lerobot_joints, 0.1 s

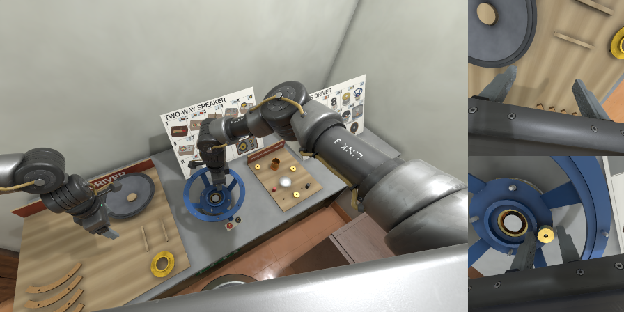R joints 82 -8 -127 66 -54 6 -106, 526 -8 72, 0 0 -100, 100 8 0, 33. L joints 86 53 -118 118 -62 -17 87, 398 354 132, 0 0 -100, -91 -42 0, 88. Torso joints 875. Base. Camera 125 -11 764, 61 -9 -79, -15 -99 0
{"right_j1.pos": 81.9, "right_j2.pos": -8.3, "right_j3.pos": -126.8, "right_j4.pos": 65.7, "right_j5.pos": -54.2, "right_j6.pos": 6.1, "right_j7.pos": -106.0, "right_grip.pos": 30, "left_j1.pos": 85.7, "left_j2.pos": 52.6, "left_j3.pos": -118.4, "left_j4.pos": 117.6, "left_j5.pos": -62.5, "left_j6.pos": -16.7, "left_j7.pos": 86.6, "left_grip.pos": 80, "t1.pos": 875.5, "forward.pos": 0.0, "left.pos": 0.0, "turn_left.pos": 0.0}

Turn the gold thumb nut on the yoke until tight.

{"right_j1.pos": 82.5, "right_j2.pos": -8.6, "right_j3.pos": -128.3, "right_j4.pos": 66.1, "right_j5.pos": -52.8, "right_j6.pos": 6.9, "right_j7.pos": -135.5, "right_grip.pos": 30, "left_j1.pos": 85.7, "left_j2.pos": 52.6, "left_j3.pos": -118.4, "left_j4.pos": 117.6, "left_j5.pos": -62.5, "left_j6.pos": -16.7, "left_j7.pos": 86.6, "left_grip.pos": 80, "t1.pos": 875.1, "forward.pos": 0.0, "left.pos": 0.0, "turn_left.pos": 0.0}
